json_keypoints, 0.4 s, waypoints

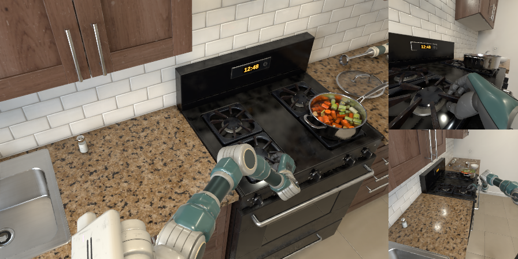R -10 -844 16, 56 -43 -70, -22 -90 38, 7, tips 15 34 124, 25 60 125, 5 51 121, -10 44 58, -22 41 52. Base. Camera -160 188 1166, 33 -64 -70, -89 -45 0
{"arm": {"points": [-76.9, -792.2, 100.9, -6.7, -832.4, 11.2, -12.5, -856.4, 21.4], "thumb": [15.2, 33.9, 124.3], "index": [24.9, 60.2, 125.0], "middle": [5.0, 51.2, 121.0], "ring": [-10.1, 43.6, 57.8], "little": [-22.1, 40.6, 51.7]}, "base": [0.0, 0.0, 0.000]}

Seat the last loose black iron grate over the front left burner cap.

{"arm": {"points": [-78.3, -790.7, 124.6, -6.5, -823.6, 31.8, -15.6, -861.5, 47.7], "thumb": [15.0, 28.1, 124.3], "index": [24.9, 63.3, 125.4], "middle": [6.0, 64.8, 125.0], "ring": [-10.1, 40.3, 64.4], "little": [-21.1, 39.1, 56.3]}, "base": [-0.1, -0.2, 0.000]}
